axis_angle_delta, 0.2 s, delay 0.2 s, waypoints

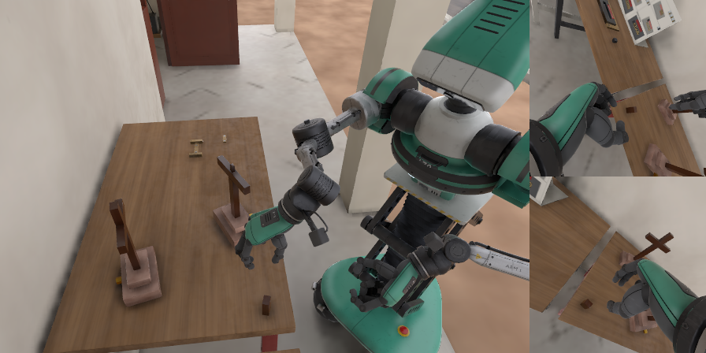R 660 -53 216, 0 -1 -100, 84 -54 1, 38, tips 14 20 125, 24 73 126, 6 73 126, -10 40 66, -22 39 60. L 524 86 171, 39 -86 -33, -73 -51 46, 18, tips 17 -23 107, 17 -70 108, 6 -44 74, -10 -40 66, -21 -39 60. Base. Camera 953 309 855, -48 -59 -65, -77 63 0

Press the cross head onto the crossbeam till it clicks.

right position: -0.4 1.1 -5.3; rotation: 0.03 0.11 -0.99 5.5; gripper: 3.9; thumb: 0.0 0.0 0.0; index: 0.0 0.0 0.0; middle: 0.0 0.0 0.0; ring: 0.0 0.0 0.0; little: 0.0 0.0 0.0
left position: -0.9 0.1 0.0; rotation: -0.57 -0.13 -0.81 2.4; gripper: 1.9; thumb: 0.0 0.0 0.0; index: 0.0 0.0 0.0; middle: 0.0 0.0 -0.1; ring: 0.0 0.0 0.0; little: 0.0 0.0 -0.1
base: 0.0 0.0 0.0
